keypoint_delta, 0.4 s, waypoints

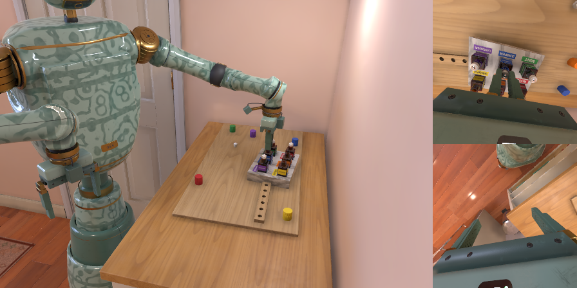R -346 498 668, 0 100 0, 66 0 75, 110. L 192 551 1078, 0 100 0, 37 0 93, 14. Base. Camera 1526, 0 45 89, 100 0 0

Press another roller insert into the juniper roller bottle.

R501500500 L501506501504500511495500489 B500499500
